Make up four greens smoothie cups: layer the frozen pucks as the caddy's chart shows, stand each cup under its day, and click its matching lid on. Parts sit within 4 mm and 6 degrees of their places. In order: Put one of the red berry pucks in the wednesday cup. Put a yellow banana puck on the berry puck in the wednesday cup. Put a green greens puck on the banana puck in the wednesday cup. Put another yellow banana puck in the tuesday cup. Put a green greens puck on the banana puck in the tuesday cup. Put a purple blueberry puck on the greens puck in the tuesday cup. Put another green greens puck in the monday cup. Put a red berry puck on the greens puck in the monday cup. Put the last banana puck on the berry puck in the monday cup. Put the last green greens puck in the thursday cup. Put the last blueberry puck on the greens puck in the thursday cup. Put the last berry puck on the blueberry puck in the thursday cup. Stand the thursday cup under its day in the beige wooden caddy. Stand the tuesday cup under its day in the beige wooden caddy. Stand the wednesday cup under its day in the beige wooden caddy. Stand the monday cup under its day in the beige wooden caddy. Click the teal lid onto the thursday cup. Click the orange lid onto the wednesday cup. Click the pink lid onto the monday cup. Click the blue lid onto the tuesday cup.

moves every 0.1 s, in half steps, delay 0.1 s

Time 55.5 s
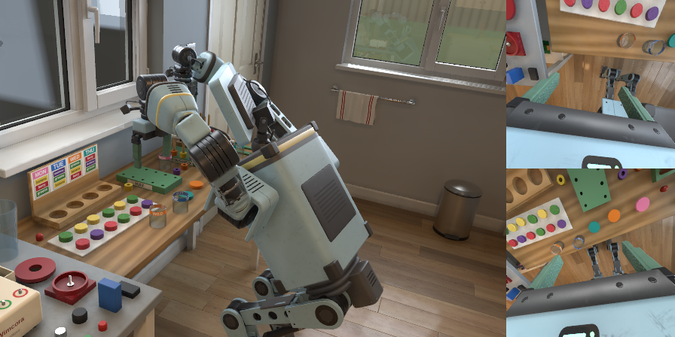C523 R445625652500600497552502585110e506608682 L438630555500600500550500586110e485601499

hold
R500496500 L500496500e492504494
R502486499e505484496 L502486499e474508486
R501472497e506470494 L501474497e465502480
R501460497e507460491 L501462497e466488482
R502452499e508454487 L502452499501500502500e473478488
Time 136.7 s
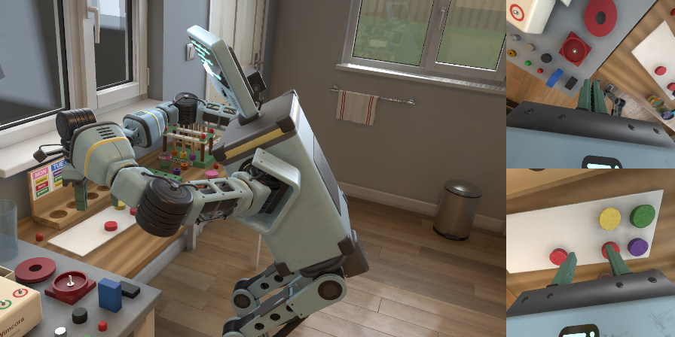C523 R400691596501600500535499594055e446621656 L406642498500600500494500600003e464612456

R490508419
R491504438
R492502460
R496502476
R497502491
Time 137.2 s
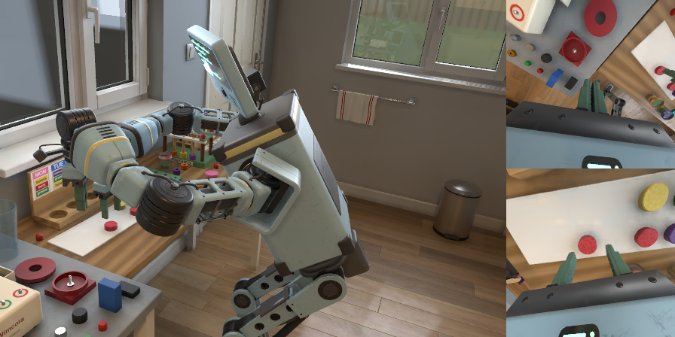C523 R398693582501600500535499594055e445624642 L406642498500600500494500600003e464613456

R499502496
R499500498
hold
hold
hold
R500518500
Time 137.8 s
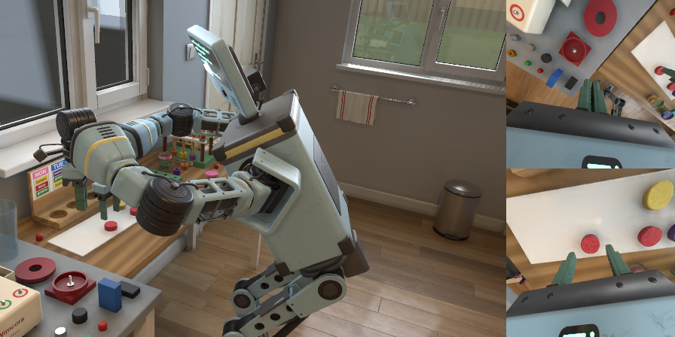C523 R398693580501600500535500594055e445624640 L406642498500600500494500600003e464613456

R499536498501500502500
R501544497
R499540498
R500528500
R500516500
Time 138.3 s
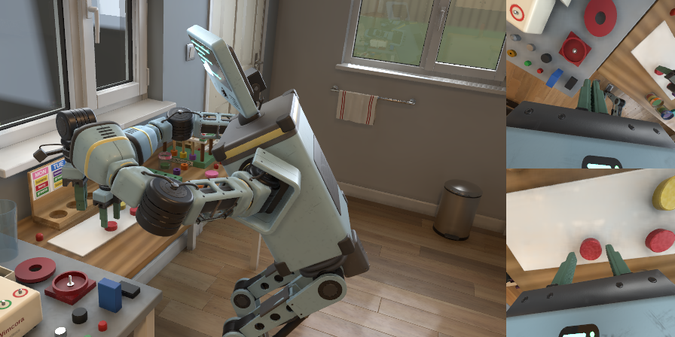C523 R398701580500600501535500594055e445629639 L406642498500600500494500600003e464613456

R500506500
hold
R500500500500500500483
hold
hold
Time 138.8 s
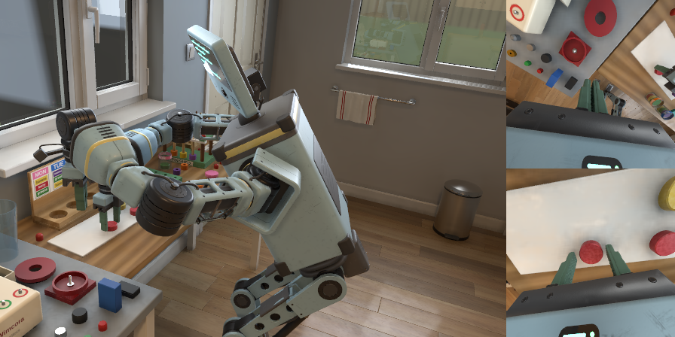C523 R398703580500600500535500594054e445630639 L406642498500600500494500600003e464613456

hold
hold
R500500500500500500496
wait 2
R501482502
R500462506
R504444522500504500500
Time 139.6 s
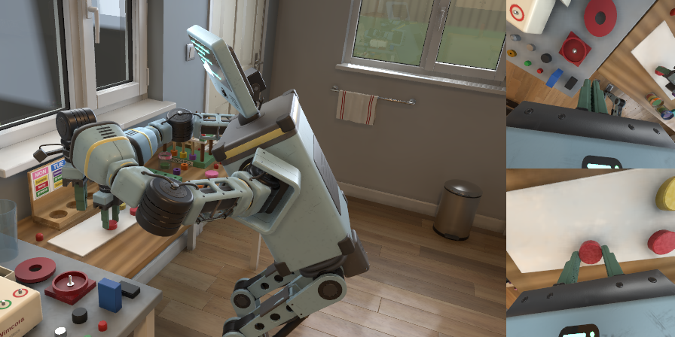C523 R398700580500600500535500594040e445629639 L406642498500600500494500600003e464613456

R506440542499510498500
R511454573499516498500
R514476595500522500500e511466598
R516488605500524500500e516470600
R516490607499524498500
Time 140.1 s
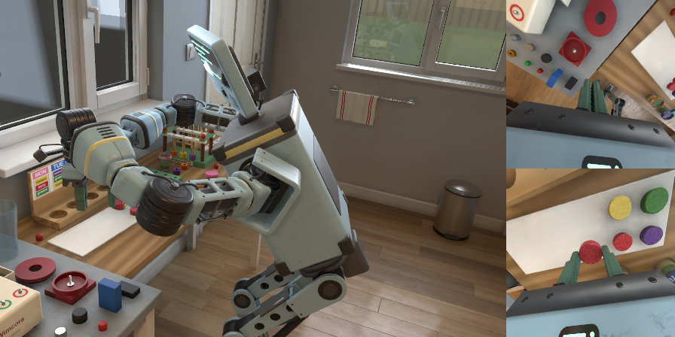C523 R401689598499600500548500588040e446620655 L406642498500600500494500600003e464613456

R516490607499522498500
R515492607500522500500
R515492607500524500500
R516492607502524499500
R516490605502522499500e542486572
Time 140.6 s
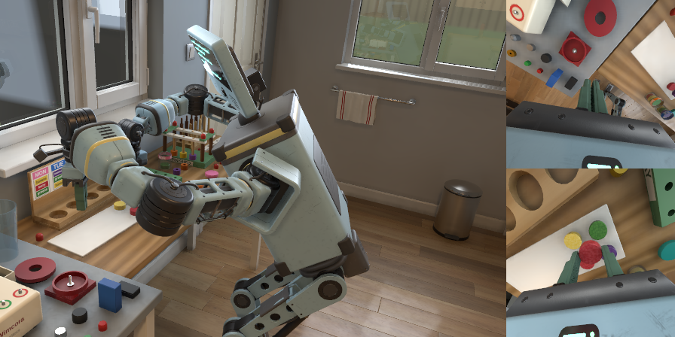C523 R405687626499600500565501576040e454616681 L406642498500600500494500600003e464613456

R516490605499522498500e549488572
R516490607499524498500e549494567
R516492607500524500500e550500563
R514490605500522500500e553502560
R516492607502522499500e553502553
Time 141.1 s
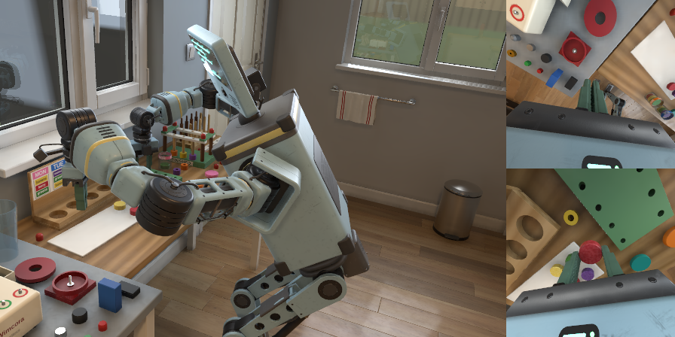C523 R409684657500600500581500558040e470614703 L406642498500600500494500600003e464612456

R515490607502524499500e553502549
R516490605500524500500e555506546
R516492607500524500500e553506541
R516494607500522500500e551504535
R514492605500522500500
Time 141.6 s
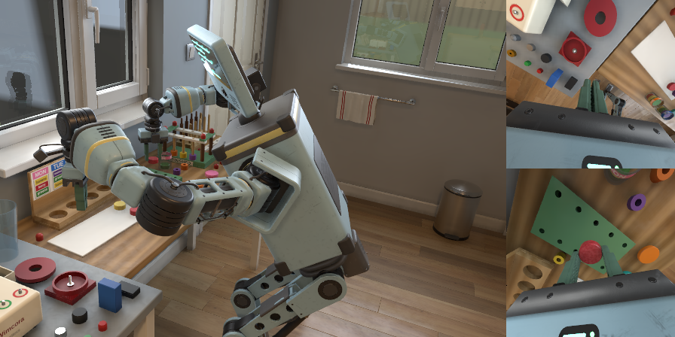C523 R414682686500600500592500540040e484615715 L406642498500600500494500600003e464613456

R516492605502524499500
R515494603502522499500
R514498595500520500500
R513502578500516500500
R509504561502514499500
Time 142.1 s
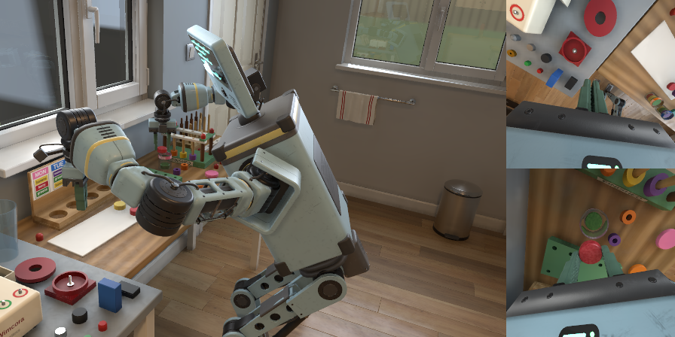C523 R418681712500600499598500521040e494619721 L406642498500600500494500600003e464613456

R505504538502510499500
R502502523e504496501
R502502512
R499500504
R501500502500502500500
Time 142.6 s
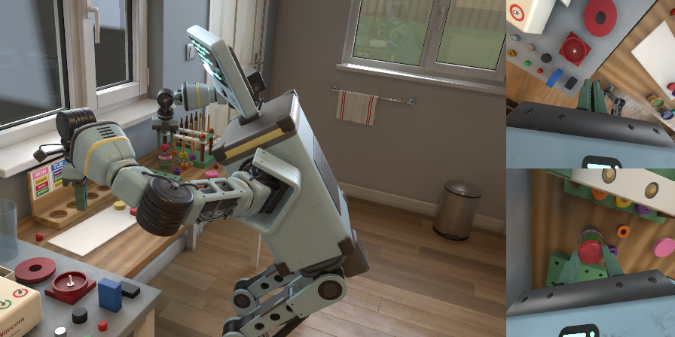C523 R418682718500600500599500517040e495619721 L406642498500600500494500600003e464613456

hold
R500500500
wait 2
R500514500
R502528499
R502532499
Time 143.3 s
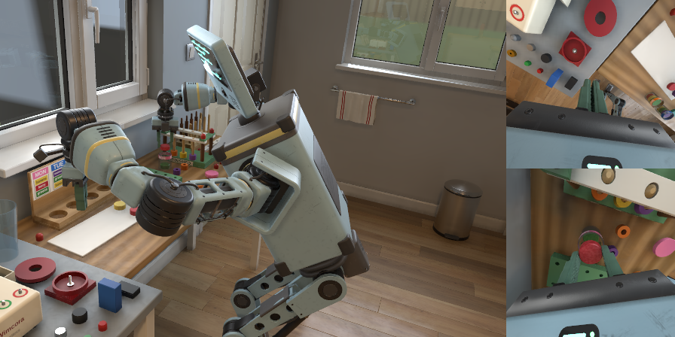C523 R418683718500600500599500516040e495619722 L406642498500600500494500600003e464613456

R502526499
R502518499
R500510500500500500510
R500506500500500500506
R500502500
